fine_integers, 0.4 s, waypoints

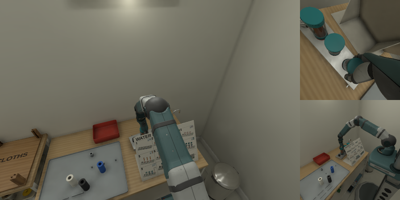R 688 -6 127, 58 14 -80, -78 -19 -60, 68, tips 16 45 123, 24 127 112, 4 130 119. Base. Camera 22 146 940, 74 -25 -62, -32 -95 0
68764,-589,12744,-20310,15964,-5339,6820,1639,4537,12332,2363,12711,11219,377,13004,11898,0,0,0

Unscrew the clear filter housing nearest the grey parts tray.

67292,1223,12737,-23986,7660,-2529,5245,2105,6202,11617,2267,12468,11481,630,12248,12292,-3,0,0
